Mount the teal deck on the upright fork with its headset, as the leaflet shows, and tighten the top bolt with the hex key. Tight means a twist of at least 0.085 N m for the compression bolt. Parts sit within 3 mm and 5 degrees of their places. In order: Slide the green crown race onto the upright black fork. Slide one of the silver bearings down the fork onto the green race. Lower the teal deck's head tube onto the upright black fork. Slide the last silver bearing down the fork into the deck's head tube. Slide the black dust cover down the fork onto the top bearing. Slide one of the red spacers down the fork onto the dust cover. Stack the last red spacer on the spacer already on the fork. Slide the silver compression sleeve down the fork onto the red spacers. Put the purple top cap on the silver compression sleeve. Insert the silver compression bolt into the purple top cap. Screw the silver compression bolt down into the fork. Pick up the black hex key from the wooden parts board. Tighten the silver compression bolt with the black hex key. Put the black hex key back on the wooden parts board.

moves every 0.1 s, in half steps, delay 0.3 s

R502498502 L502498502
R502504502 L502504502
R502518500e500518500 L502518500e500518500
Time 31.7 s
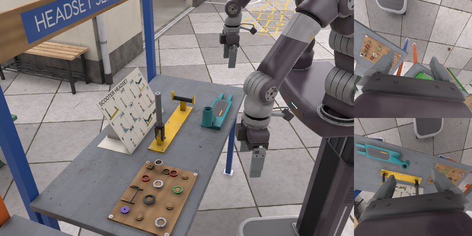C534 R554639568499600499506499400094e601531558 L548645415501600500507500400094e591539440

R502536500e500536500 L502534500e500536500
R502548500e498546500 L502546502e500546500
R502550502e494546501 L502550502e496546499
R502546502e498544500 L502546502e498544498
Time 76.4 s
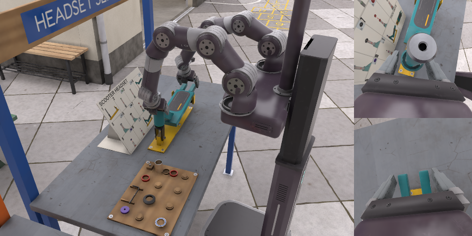C534 R515720671519585550593500464094e540616619 L477701571515577563597500477072e491592524

L504498499
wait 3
R502492498 L497494478
R502486498 L491488453
R502480498 L484482424
R502478498 L481482406498500500500
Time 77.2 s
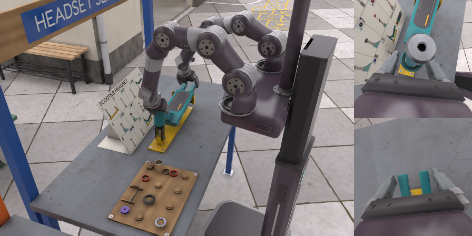C534 R515720671519585550593500464094e540616619 L477701570515577563597500477072e491592523

R502472500 L485492393489494496500
R504468499 L493504388478488489497
R508464499 L503520386467480483500
R510462496 L509530385460474480500
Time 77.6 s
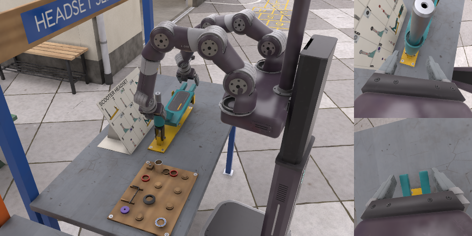C534 R515716671519585550593500464094e540612619 L474698552515578561598498479072e489588510

R514462498 L511534385458470480500
R519464495500502500500 L513534387458468480500
R527468494500504500500 L515534386461464482500
R531472493500506500500 L513534387463462483496
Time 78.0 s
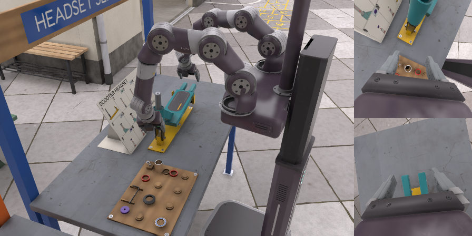C534 R516708671519585550593501464094e542605618 L475704528517588544598482498069e487586501

R535478493500508500500 L511534387465458485500
R539482492500508500500 L513532389466456487497
R541486492500508500500 L511532389466456491500
R542488494500508500500 L511532389469456495500
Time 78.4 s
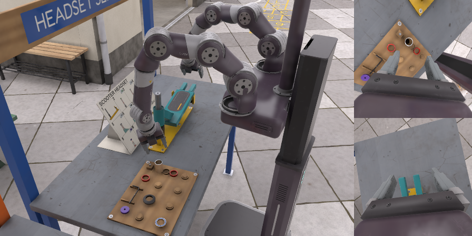C534 R522703670520585549592501460094e545598617 L477711505520595526592473530065e484589491

R541492492 L511532389469454499500
R539492492500506500500 L511532389472454502497
R537494492500506500500 L509530391479454507500
R533496493500506498500 L507530392486454512500
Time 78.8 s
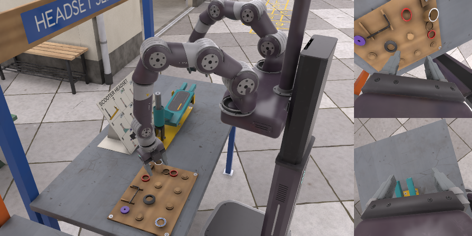C534 R530700668523585548590501456094e549593617 L479718482519598512575478562064e483593478

R528496496500504498500 L508530394488456514500
R524494496500504500500 L506532396488458516500
R520496497 L504540410488464516500
R516498498500502500500 L503546431490472514497
